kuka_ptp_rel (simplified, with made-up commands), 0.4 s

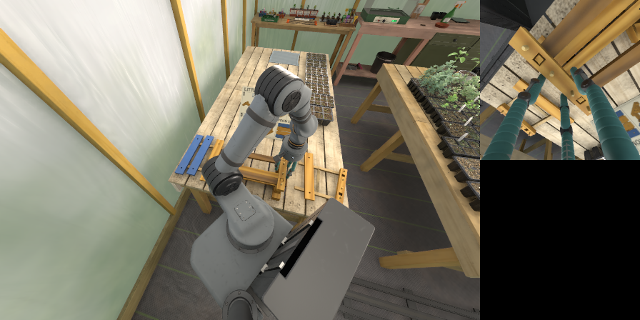R joints 11 93 30 117 -9 38 -54, 135 -350 147, 0 0 -100, 87 50 0, 62. Torso joints 787. Base. Camera -9 117 834, 41 -42 -81, -72 -70 0

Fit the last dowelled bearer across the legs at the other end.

PTP_REL {A1 3.90, A2 -2.01, A3 -3.87, A4 -3.18, A5 -2.36, A6 8.26, A7 -3.33}
GRIP(64.7)
